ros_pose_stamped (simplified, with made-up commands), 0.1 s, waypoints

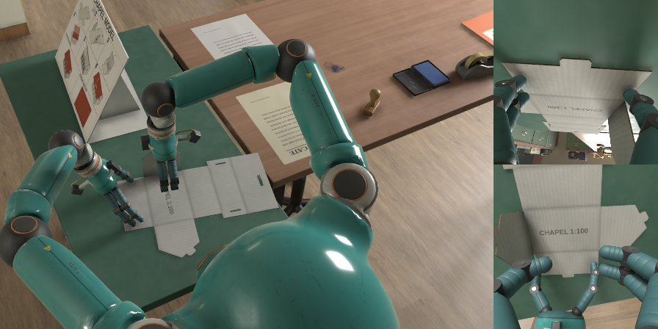R 461 -105 969, 1 0 -100, -87 49 -1, 52, tips 0 -35 132, 12 34 133, -12 34 133. L 528 -46 870, -29 -42 -86, 86 -51 -4, 119, tips 0 68 145, 12 -67 147, -12 -67 146. Base. Camera -263 407 1993, 45 -49 -75, -70 -71 5
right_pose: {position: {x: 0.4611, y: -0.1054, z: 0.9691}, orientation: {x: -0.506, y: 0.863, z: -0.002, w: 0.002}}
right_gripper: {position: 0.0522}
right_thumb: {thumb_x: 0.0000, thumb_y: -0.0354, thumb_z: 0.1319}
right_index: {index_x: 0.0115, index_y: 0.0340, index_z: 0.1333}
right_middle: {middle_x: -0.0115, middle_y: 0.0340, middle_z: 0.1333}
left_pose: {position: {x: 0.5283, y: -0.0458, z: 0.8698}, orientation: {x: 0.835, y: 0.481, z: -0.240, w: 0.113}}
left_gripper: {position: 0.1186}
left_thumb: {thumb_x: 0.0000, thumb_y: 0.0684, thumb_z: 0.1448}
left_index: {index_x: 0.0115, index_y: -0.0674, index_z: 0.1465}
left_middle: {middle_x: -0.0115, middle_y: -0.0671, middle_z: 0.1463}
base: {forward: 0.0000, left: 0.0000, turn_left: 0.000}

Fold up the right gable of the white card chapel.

right_pose: {position: {x: 0.3706, y: -0.0587, z: 0.9252}, orientation: {x: -0.506, y: 0.863, z: 0.001, w: -0.001}}
right_thumb: {thumb_x: 0.0000, thumb_y: -0.0356, thumb_z: 0.1318}
right_index: {index_x: 0.0115, index_y: 0.0341, index_z: 0.1332}
right_middle: {middle_x: -0.0115, middle_y: 0.0341, middle_z: 0.1332}
left_pose: {position: {x: 0.5275, y: -0.0453, z: 0.8622}, orientation: {x: 0.837, y: 0.480, z: -0.240, w: 0.106}}
left_gripper: {position: 0.1036}
left_thumb: {thumb_x: 0.0000, thumb_y: 0.0654, thumb_z: 0.1465}
left_index: {index_x: 0.0115, index_y: -0.0614, index_z: 0.1484}
base: {forward: 0.0003, left: 0.0001, turn_left: 0.001}
